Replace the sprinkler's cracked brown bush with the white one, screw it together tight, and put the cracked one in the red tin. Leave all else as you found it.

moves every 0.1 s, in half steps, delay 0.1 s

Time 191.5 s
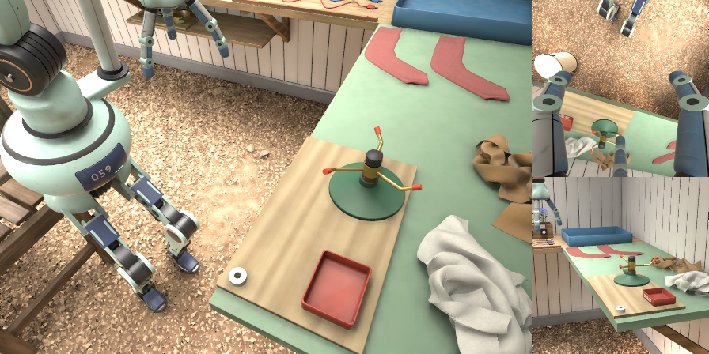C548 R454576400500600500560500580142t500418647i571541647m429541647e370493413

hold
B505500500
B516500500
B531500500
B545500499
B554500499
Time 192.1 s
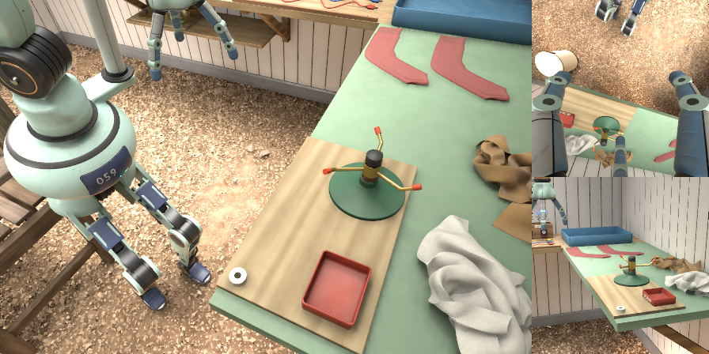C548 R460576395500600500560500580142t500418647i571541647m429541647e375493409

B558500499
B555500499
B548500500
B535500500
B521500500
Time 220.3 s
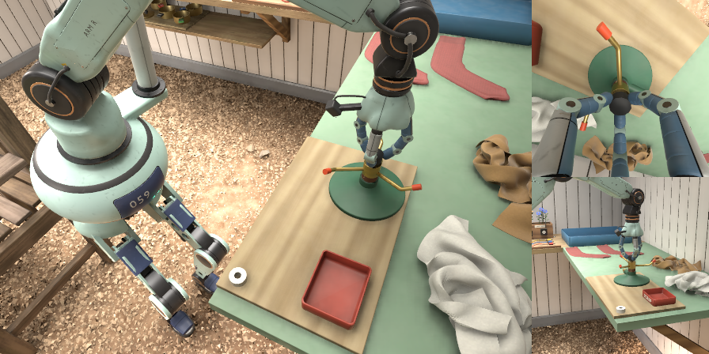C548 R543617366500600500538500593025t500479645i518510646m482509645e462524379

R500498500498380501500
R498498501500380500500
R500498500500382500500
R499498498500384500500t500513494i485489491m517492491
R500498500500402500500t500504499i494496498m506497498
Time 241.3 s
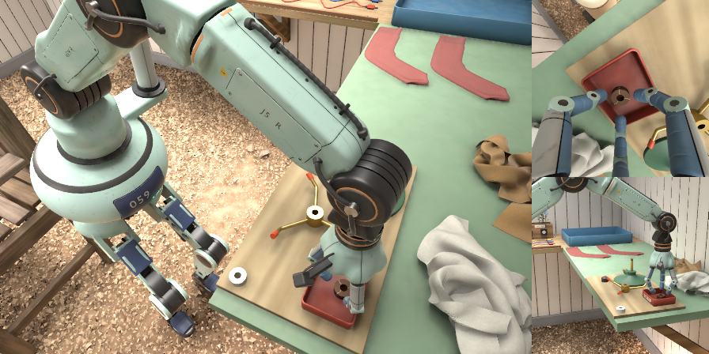C548 R521633309500600500496500600045t500470646i526515646m474516646e457531354

R411472513
R396490516
R390500518
R392506518
R394510517
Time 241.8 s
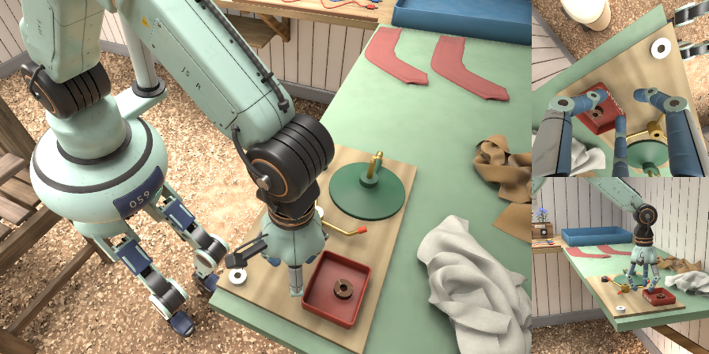C548 R497627313501600500496500600045t500470646i526515646m474516646e441515359

R407512514
R433510509
R459508506
hold
hold
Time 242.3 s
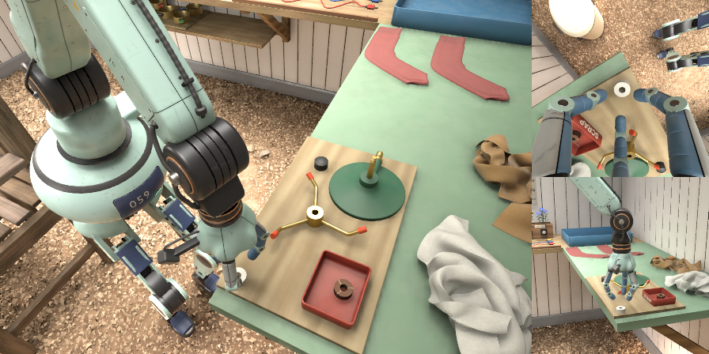C548 R476629317501600500496500600045t500470646i526515646m474516646e431507363

R500500500
hold
hold
hold
R500518500
R500534500
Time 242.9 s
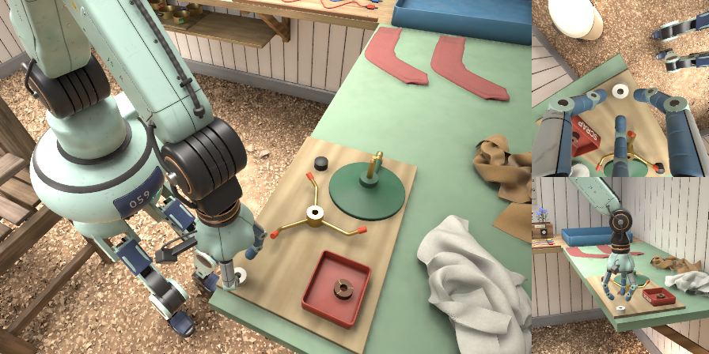C548 R476630317500600500496500600045t500470646i526515646m474516646e431507363

R503542500
R501540502
R500530500
R500518500t500505500i495497500m504497500
R500508500t500511500i491495500m509494500
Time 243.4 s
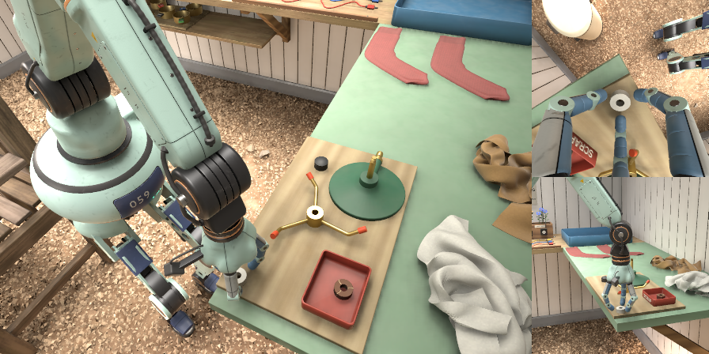C548 R476640317500600500496500600044t500470646i526515646m474516646e435511359

R500504500t500508500i494496500m506496500
Rt500503499i495497498m504497499
Rt500507497i489494495m510494496
Rt500512495i484491492m515491493
Rm515492493
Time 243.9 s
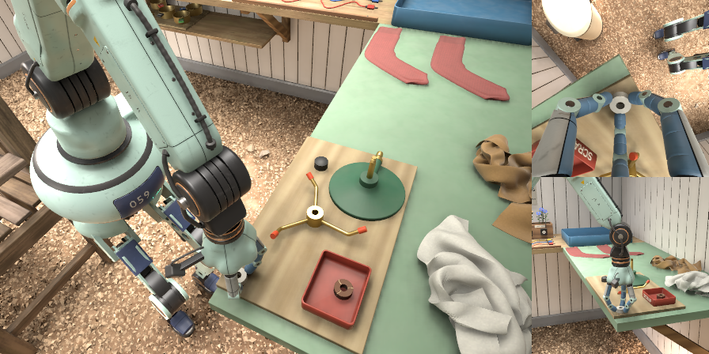C548 R476640317500600500496500600027t500479646i518510645m481510646e436512359

R500496500
R500478500
R507456505
R531444524
R561442546500502500500
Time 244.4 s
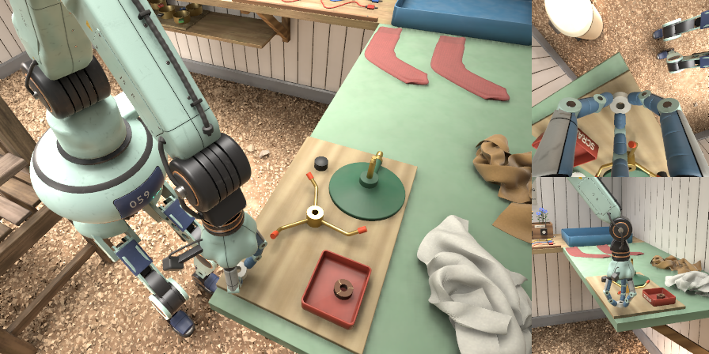C548 R477634318500600500496500600026t500479645i518510645m481510645e434510361

R584448561501504502500
R594456568501506502500
R596466570500506500500
R596470570500506500500
R597472572502508499500
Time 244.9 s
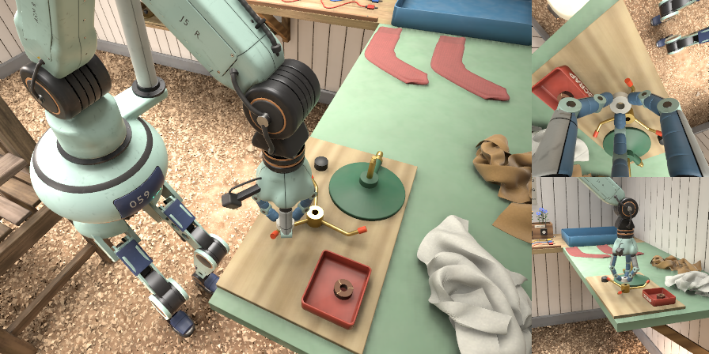C548 R501622335499600499500501600026t500479645i518510645m481510645e438508369

R601472573502508499500
R598476570502506499500i487491494
R600478572502506499500
R597478572502506499500
R593480570500506497500
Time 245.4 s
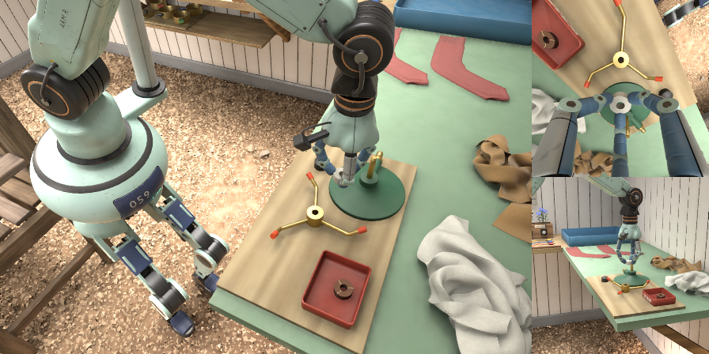C548 R528615355499600500507500600026t500479646i518510646m481510645e450515375

R577484556
R554490539502502499500
R529496521
hold
hold
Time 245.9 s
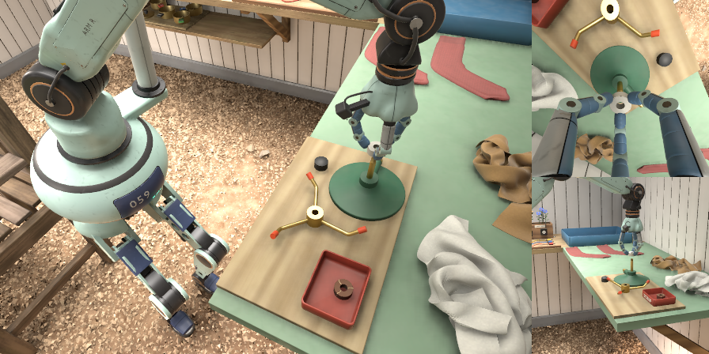C548 R543612366500600500509500600026t500479646i518510646m481510645e461523380

hold
hold
R499510498
R499522498
R500526497
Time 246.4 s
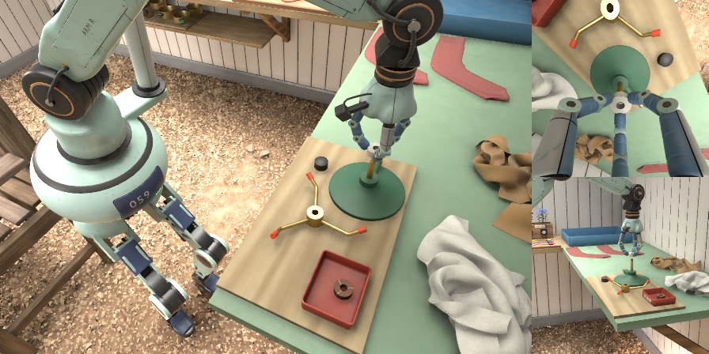C548 R543613366500600500509500600026t500479646i518510646m482510645e461523380

R500524497
R500526500
R500530500
R500540500
R500548500
